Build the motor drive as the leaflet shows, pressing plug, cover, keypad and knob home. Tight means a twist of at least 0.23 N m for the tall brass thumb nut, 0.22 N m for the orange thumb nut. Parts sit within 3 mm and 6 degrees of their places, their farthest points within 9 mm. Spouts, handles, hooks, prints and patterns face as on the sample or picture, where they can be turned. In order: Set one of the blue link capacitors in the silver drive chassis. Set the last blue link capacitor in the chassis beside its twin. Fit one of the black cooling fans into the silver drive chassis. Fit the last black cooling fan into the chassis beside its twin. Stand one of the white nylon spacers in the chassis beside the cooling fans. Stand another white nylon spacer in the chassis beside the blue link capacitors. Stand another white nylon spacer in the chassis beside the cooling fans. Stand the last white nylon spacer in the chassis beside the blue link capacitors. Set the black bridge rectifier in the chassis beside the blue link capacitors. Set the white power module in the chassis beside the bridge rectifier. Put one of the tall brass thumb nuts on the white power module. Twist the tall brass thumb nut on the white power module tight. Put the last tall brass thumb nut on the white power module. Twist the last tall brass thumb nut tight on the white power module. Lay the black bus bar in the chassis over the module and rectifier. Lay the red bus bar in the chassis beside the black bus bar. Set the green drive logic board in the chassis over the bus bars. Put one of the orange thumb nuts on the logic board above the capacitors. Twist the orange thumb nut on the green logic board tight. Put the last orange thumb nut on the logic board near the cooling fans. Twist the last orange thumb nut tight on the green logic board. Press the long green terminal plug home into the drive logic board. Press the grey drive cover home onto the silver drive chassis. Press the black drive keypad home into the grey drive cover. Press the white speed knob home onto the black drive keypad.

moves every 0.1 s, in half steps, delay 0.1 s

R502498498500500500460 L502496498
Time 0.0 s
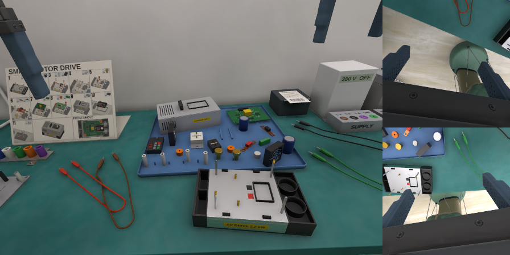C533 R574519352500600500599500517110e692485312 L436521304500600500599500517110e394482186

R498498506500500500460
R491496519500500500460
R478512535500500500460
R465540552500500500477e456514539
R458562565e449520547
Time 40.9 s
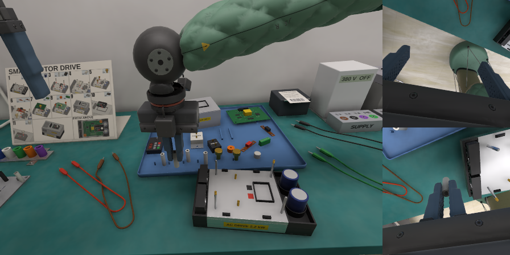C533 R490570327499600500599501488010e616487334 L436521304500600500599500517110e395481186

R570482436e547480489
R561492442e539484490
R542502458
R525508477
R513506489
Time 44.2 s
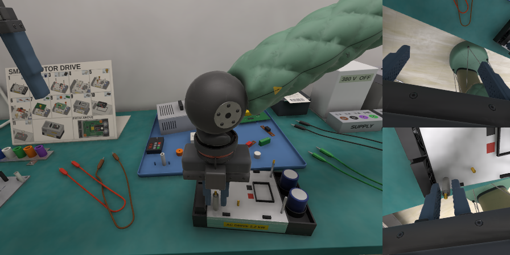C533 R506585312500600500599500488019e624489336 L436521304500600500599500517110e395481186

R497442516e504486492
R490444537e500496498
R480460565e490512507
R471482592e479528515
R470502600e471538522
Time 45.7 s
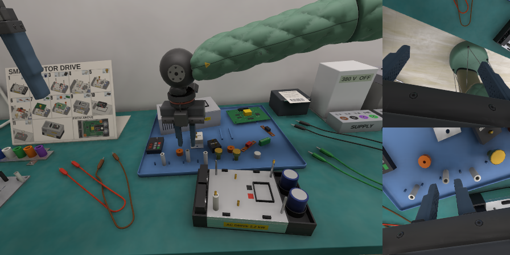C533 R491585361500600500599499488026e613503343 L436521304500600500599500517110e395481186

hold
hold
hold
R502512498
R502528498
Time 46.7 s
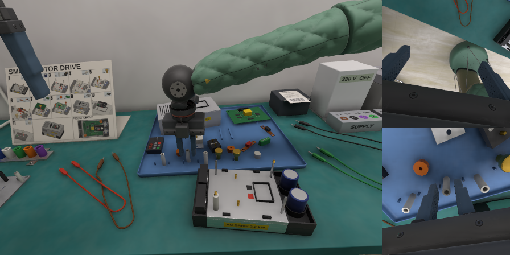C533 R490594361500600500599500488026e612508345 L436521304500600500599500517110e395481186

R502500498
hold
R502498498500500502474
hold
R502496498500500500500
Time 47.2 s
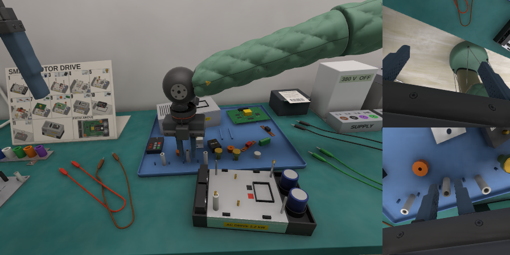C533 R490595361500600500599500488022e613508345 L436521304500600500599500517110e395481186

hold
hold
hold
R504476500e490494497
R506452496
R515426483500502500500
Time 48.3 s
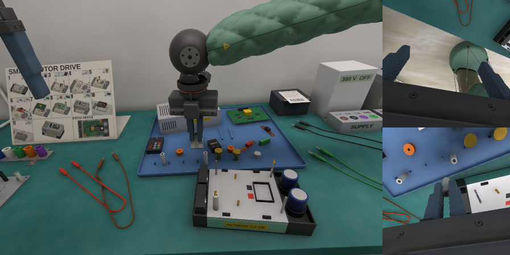C533 R499573351500600501599501483010e624494339 L436521304500600500599500517110e395481186

R570462424498510498500e557470479
R574468420498510498500e559472479
R575474420498512500500e561474476
R575482420498512500500e561478474
R575490418500512500500e559482475
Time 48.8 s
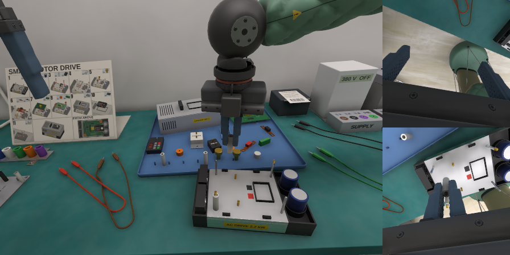C533 R518564331500600500596500473010e643483331 L436521304500600500599500517110e394481186

R574498422500512500500e553486477
R566510428498510498500e545492483
R557522439498508498500e533500490
R536528462498506500500e516508499
R517526481
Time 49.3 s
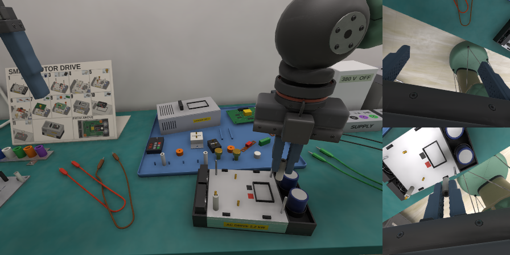C533 R537565311500600500593500464010e658478324 L436521304500600500599500517110e394481186

R508516492
hold
hold
hold
R502504500
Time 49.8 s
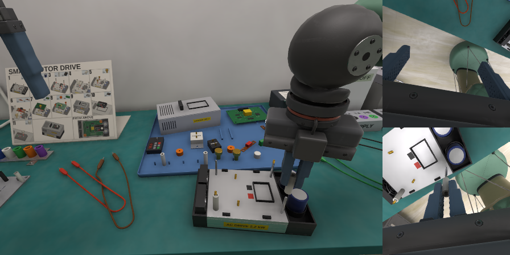C533 R539569308500600500593500463010e660479324 L436521304500600500599500517110e394481186

R502512500
R502512498
R502510498
R502510498
R502512498
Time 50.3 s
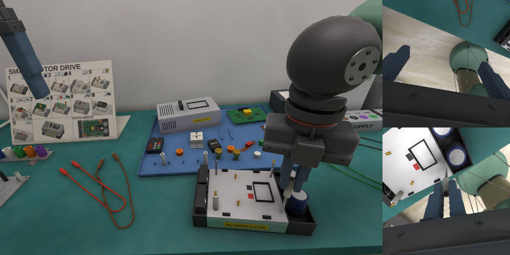C533 R539572308500600500593500463010e659480325 L436521304500600500599500517110e394481186

R504520500
R504526500
R502530498e485510513
R502530498
R502530498
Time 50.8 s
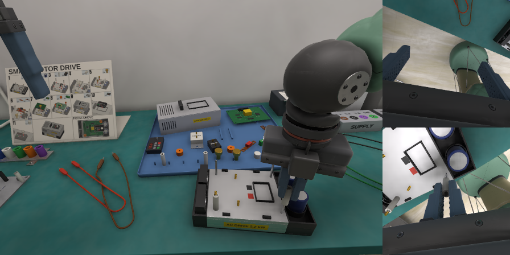C533 R539578309500600499593500463010e657482327 L436521304500600500599500517110e394481186

R502530498
R502520498
R502506498
R502500498
hold
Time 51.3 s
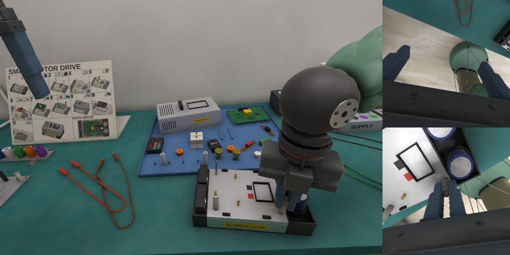C533 R539585308500600500593500463010e655485329 L436521304500600500599500517110e394481186

hold
hold
R502498500502500500510
R502498500502500500509
R502498498
hold
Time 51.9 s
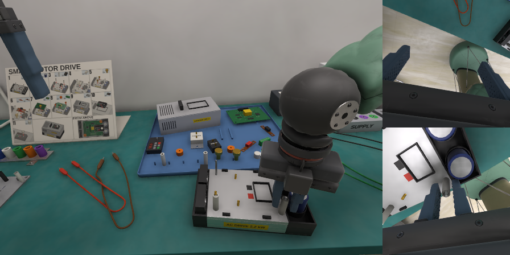C533 R539585308500600500593500463019e655485329 L436521304500600500599500517110e394481186

hold
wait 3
R502476498
R500454500e507488490
R493442512e503486490
R480440531e494490496
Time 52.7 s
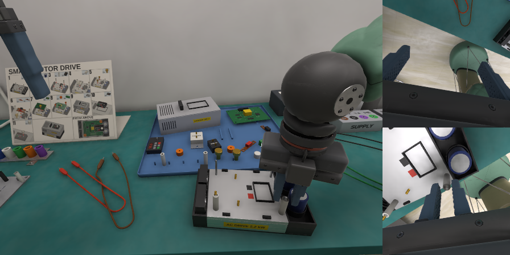C533 R539579309500600500593501463019e656483328 L436521304500600500599500517110e394481186

R461452554e475502509
R446470575e457512520
R439486588e445520527
R441498586500500500507e442524529
R441504586e438528532
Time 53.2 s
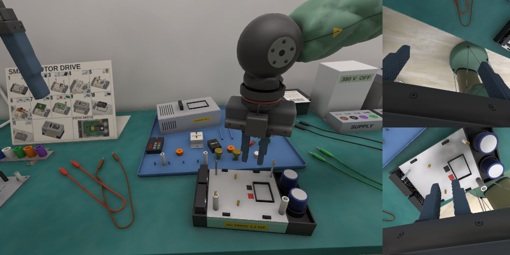C533 R525570328500600500593500463019e649483330 L436521304500600500599500517110e394481186

R441512586e434532532
R441522586e430538532
R444530579e432542530
R450538571e436544530
R463542554e445542525
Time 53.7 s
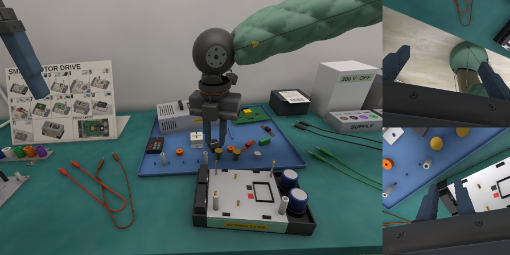C533 R507578352500600499593499463026e630493338 L436521304500600500599500517110e395481186

R478540533
R491532515
R498516502
hold
hold
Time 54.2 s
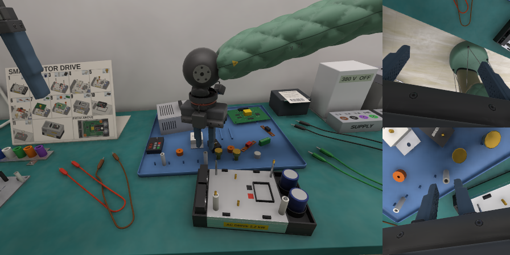C533 R504585357500600500593500463026e626497340 L436521304500600500599500517110e395481186

hold
R502514500
R502530500
R502536498
R502532498
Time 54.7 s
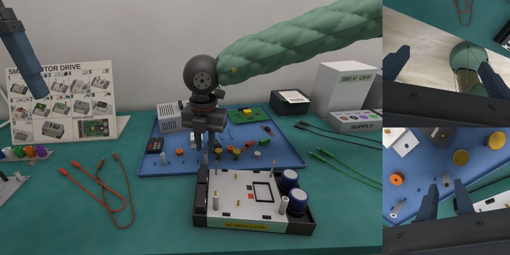C533 R504589357500600500593500463026e625499341 L436521304500600500599500517110e395481186

R502522498
R504512498
R504506498e486506503
R502502498e486506503
hold
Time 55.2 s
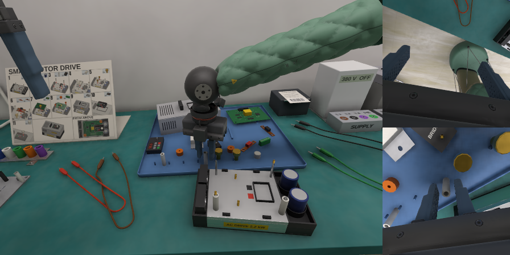C533 R504595357500600500593500463026e624501342 L436521304500600500599500517110e395481186

hold
R504496498500500500474
hold
R502498498
hold
hold
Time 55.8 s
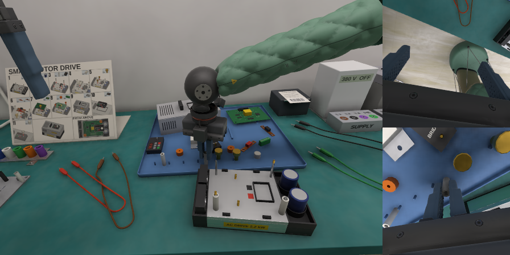C533 R504595357500600500593500463011e624501343 L436521304500600500599500517110e395481186

hold
R502478498
R504456492
R509434477
R512420461e509464481
R515412447e511454475
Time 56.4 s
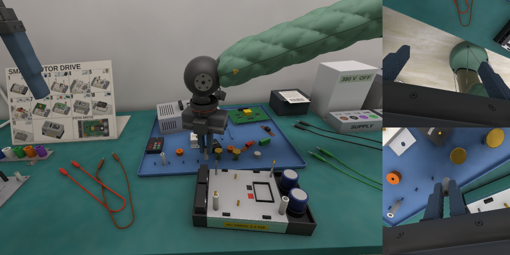C533 R504587355500600500593500463010e626498341 L436521304500600500599500517110e395481186

R518418437
R518436437
R517458443
R513482455
R510500473e494496498
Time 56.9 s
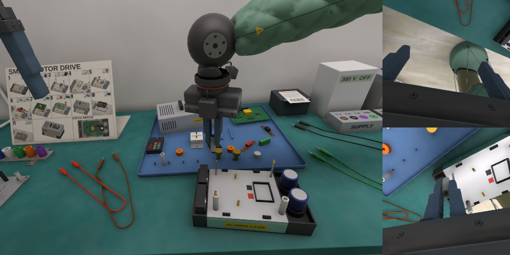C533 R508568340500600500593500463010e632486334 L436521304500600500599500517110e395481186

R505506488e490502503
hold
hold
hold
R504504498
R502510498502500502500
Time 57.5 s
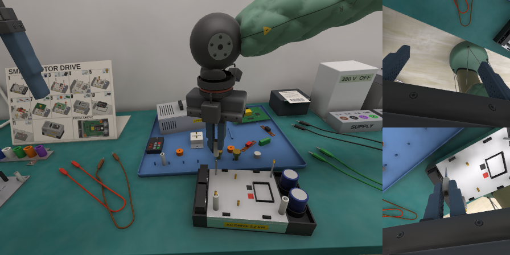C533 R509569336500600500593500463010e633485333 L436521304500600500599500517110e395481186

R502512498
R502510498
R502510498
R502512498
R502518498
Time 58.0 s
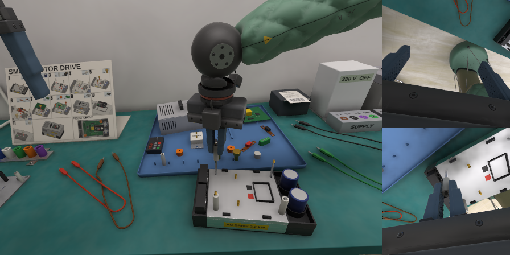C533 R509573336499600501593501463010e632486334 L436521304500600500599500517110e395481186

R502526498
R502530500
R502530500e487518511
R502530498e486516509
R502528498e487518511
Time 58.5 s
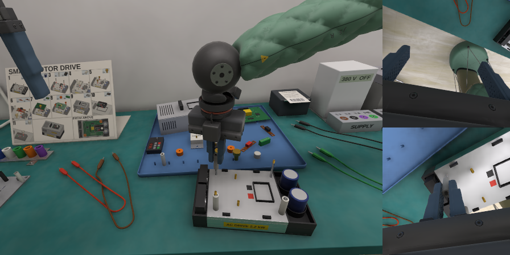C533 R509581336499600501593501463010e631490336 L436521304500600500599500517110e395481186

R502518498e489516511
R502508498
hold
hold
R504500498500500500510
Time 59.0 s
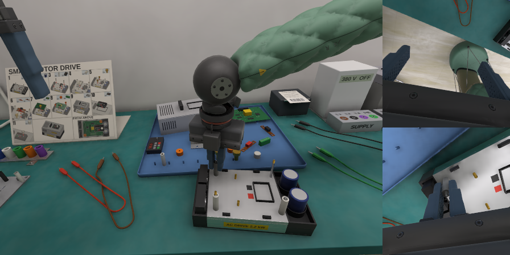C533 R509585336499600501593501463010e630491337 L436521304500600500599500517110e395481186

R504500498500500500509
hold
R502496498
hold
hold
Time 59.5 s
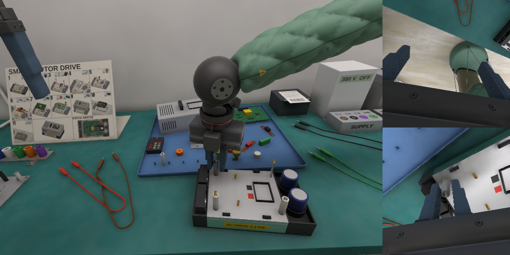C533 R509585336499600501593501463019e630491337 L436521304500600500599500517110e395481186

hold
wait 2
R502480498
R500460500
R492444504
R479440511e480488495
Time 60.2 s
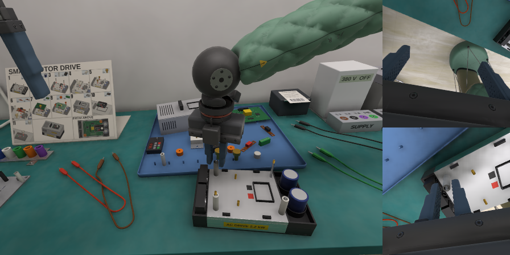C533 R509580337499600501593501463019e631490336 L436521304500600500599500517110e395481186

R453456527e450498501
R430478542e424516510
R419498549498500500500e413530515
R417512549498500500507
R421522549
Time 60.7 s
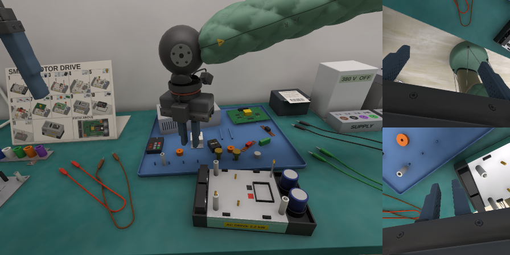C533 R492573346500600500593500463019e618490336 L436521304500600500599500517110e394481186

R426528544
R436532540
R448534531e428542506
R465530520
R482524509
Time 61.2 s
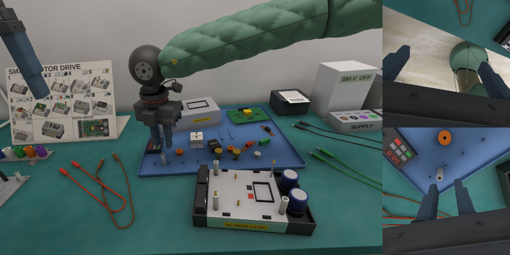C533 R473582357500600499593500463026e598500339 L436521304500600500599500517110e395481186

R496512504
hold
hold
hold
R502514498
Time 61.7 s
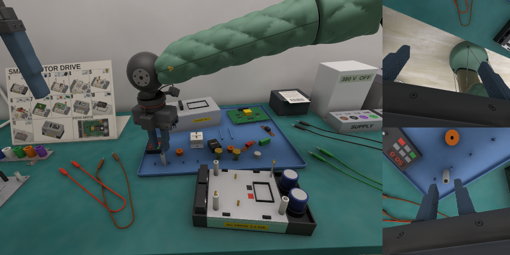C533 R472585358500600500593500463026e595502339 L436521304500600500599500517110e395481186

R502528498
R502534498
R502530500
R502522498
R502512498
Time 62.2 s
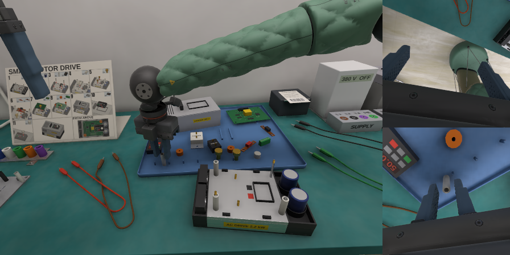C533 R472593358500600500593500463026e594506341 L436521304500600500599500517110e395481186

R504506498
hold
R502498500
R502498500500500500474
hold
hold
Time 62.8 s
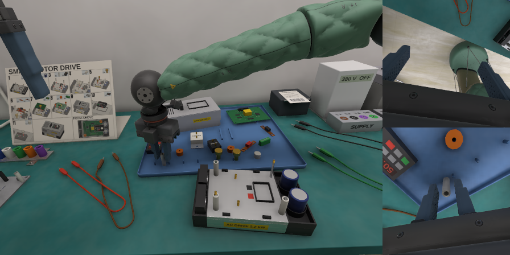C533 R472595358500600500593500463026e594507341 L436521304500600500599500517110e395481186

R502496498
hold
hold
R508480496500498500500
R518460493500496500500e506486496
R541446484500488500500
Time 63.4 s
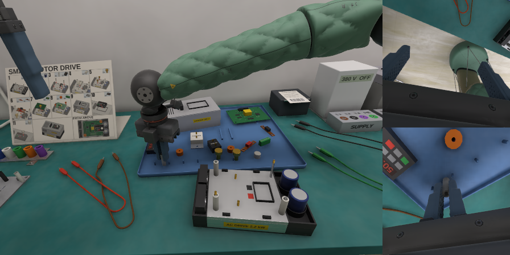C533 R472594358500600500593500464010e594507341 L436521304500600500599500517110e395481186

R563442472500480500500
R578444469500476500500
R588450467500472500500e578478500
R590458467500472500500e580482497
R592462465498472498500e582490499
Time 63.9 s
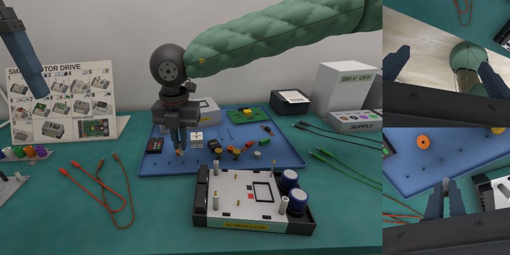C533 R489580352499600501598501482010e613497340 L436521304500600500599500517110e395481186

R594466465498470498500e584496499
R594468465500470500500e586498495
R596470462500470500500e586502493
R598472462500470498500e586504491
R596478464498470498500e584508489
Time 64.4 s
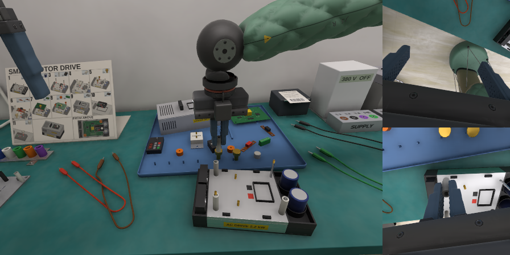C533 R514571342499600501600501510010e639493337 L436521304500600500599500517110e395481186

R592482465498470498500e584512489
R586488467500472500500e578516490
R574494472500476500500e566518490
R551504479498484498500e540516496
R531508488498490498500
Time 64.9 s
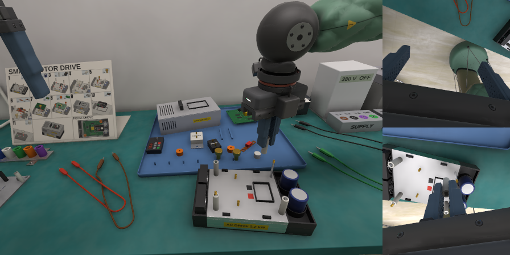C533 R538567334499600500594500535010e663495333 L436521304500600500599500517110e394481186

R514506493
hold
hold
hold
R504504500
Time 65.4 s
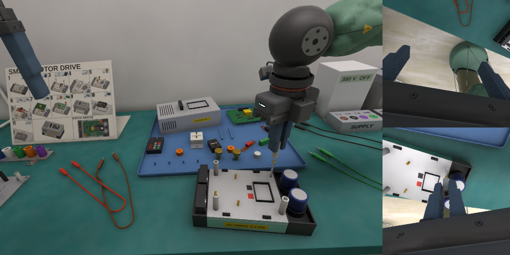C533 R542569332500600499592500539010e667496333 L436521304500600500599500517110e394481186

R504512500502500500500
R504512498
R502510498
R502510498
R502512498
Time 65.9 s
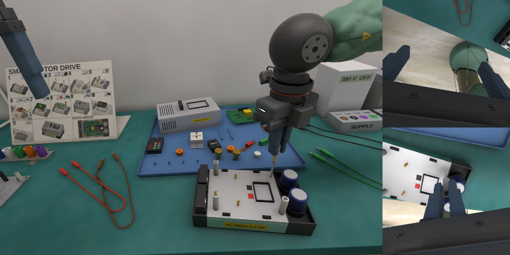C533 R542572332501600500592499539010e667498333 L436521304500600500599500517110e394481186

R502520498
R502528498
R502530500e491514511
R502530500
R502530498
